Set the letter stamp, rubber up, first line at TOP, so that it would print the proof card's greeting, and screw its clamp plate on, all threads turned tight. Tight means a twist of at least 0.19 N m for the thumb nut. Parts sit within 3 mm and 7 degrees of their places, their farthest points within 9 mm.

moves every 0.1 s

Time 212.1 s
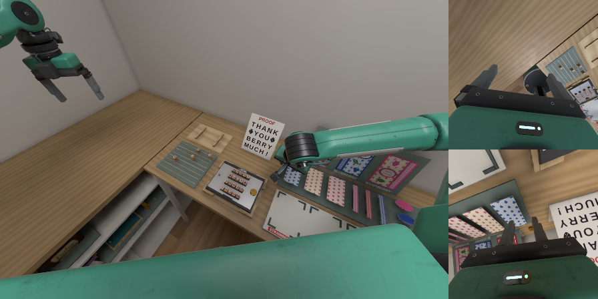C549 R567625339524589537419498559038e641549304 L381569366500600499599500512110e355530279

R530506543503489495500
R526508545
R522511540
R518513533
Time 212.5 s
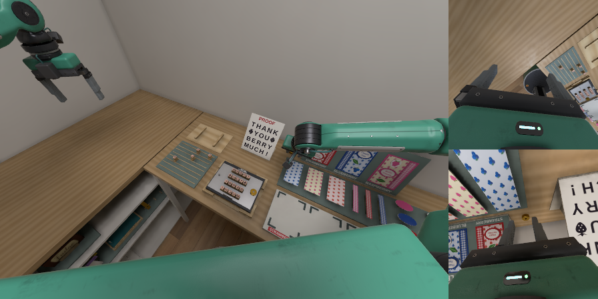C549 R579629357524588542414500550038e646550298 L381569366500600499599500512110e355530278

R512514523
R508513515
R504510509
R502506505
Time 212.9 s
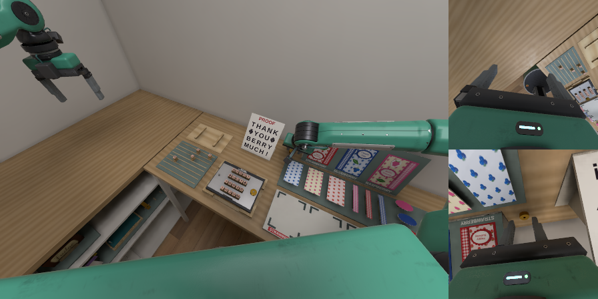C549 R583635365525587542414500551038e645552299 L381569366500600499599500512110e355530278

R501503502500500500500
hold
R500499499
hold
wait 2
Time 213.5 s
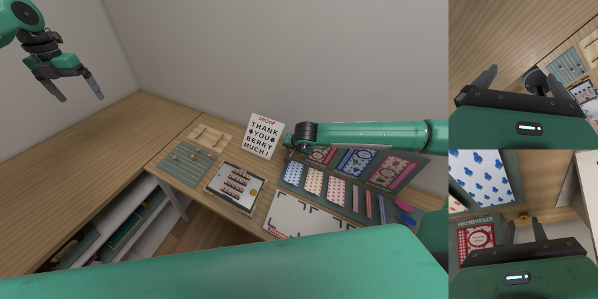C549 R583636366525588542414500551038e645552300 L381569366500600499599500512110e355530278

R501503502e496499505
R502508505e495498507
R502510506e495501507
R503510505
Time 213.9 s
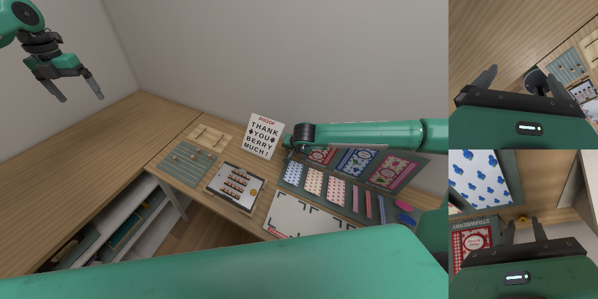C549 R584639368525588542414500551038e644552301 L381569366500600499599500512110e355530278

R502507502
R501502500
hold
R500499500
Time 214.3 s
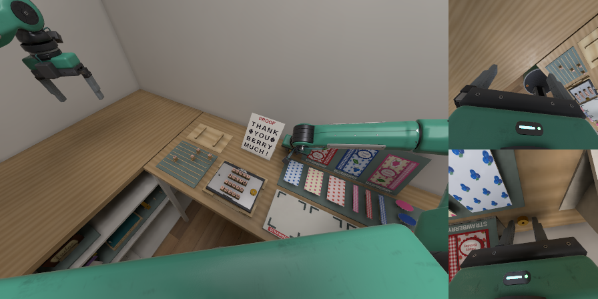C549 R584641368525587542414500551038e643553302 L381569366500600499599500512110e355530278

hold
hold
R500499499500500500478
hold
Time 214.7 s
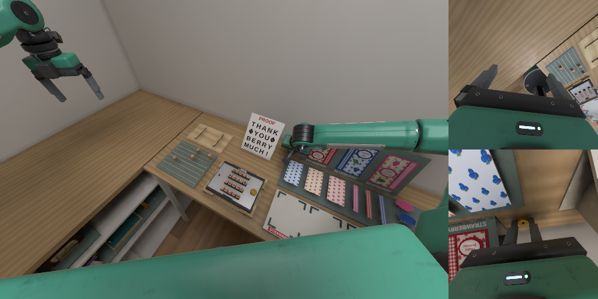C549 R584641369525588542414500551024e643553302 L381569366500600499599500512110e355530278

hold
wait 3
R499493496
R496486491
R492477483
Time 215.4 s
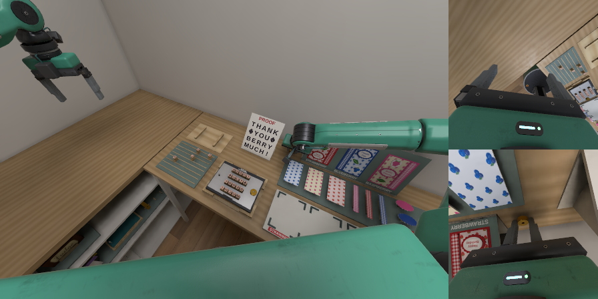C549 R584638367524588542414500550024e644552301 L381569366500600499599500512110e355530278

R487471475
R481473465
R476479458
R472486455e490495512
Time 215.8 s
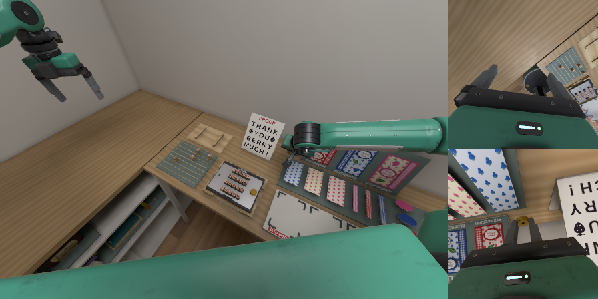C549 R576627354524587542414500550024e645550299 L381569366500600499599500512110e355530278

R469491455500503500500e482494523
R463494461500515500500
R457495469499528500500
R451497479499534500500
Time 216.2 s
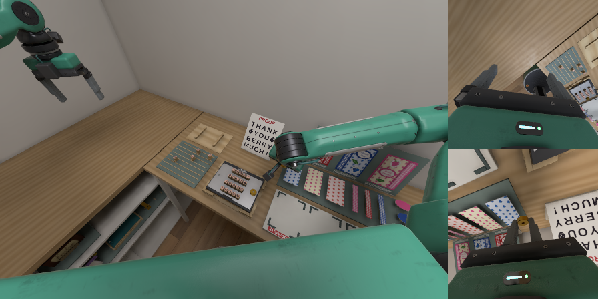C549 R560624337533587536427500568024e630549316 L381569367500600499599500512110e355530279

R447499487500535500500e426500555
R446500492500534501500e422484544
R446498494500534501500e427481533
R446498495500535501500e432486523
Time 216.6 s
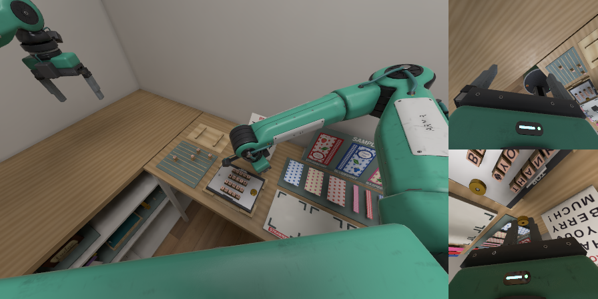C549 R537624333547587514470500595024e599544336 L381569366500600499599500512110e356530278

R445500495500534501500e438493517
R445500496500534501500e445502512
R446499496500534501500e453511509
R451501496500531501500
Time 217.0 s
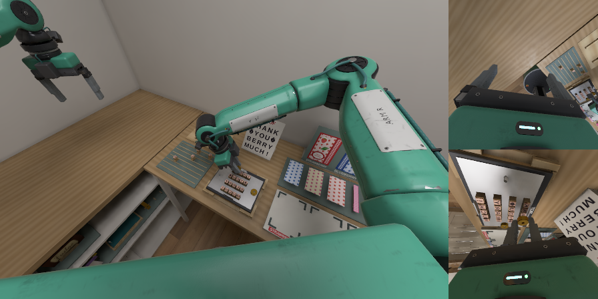C549 R512624332548587489522501598024e574544342 L381569366500600499599500512110e356530278

R458503497501526501500
R470508497501519501500
R481510498500512500500
R492510499
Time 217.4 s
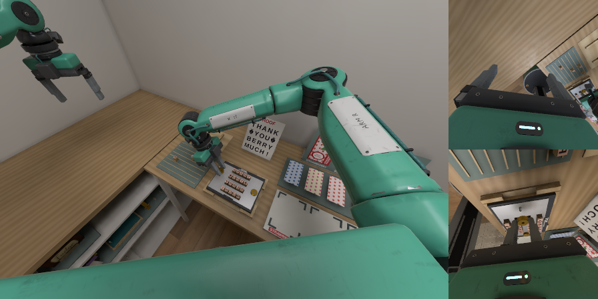C549 R498627331542587475550500587024e563550343 L382569366500600499599500512110e356530278

R499508500
R501505499501500501500
R501502499
hold
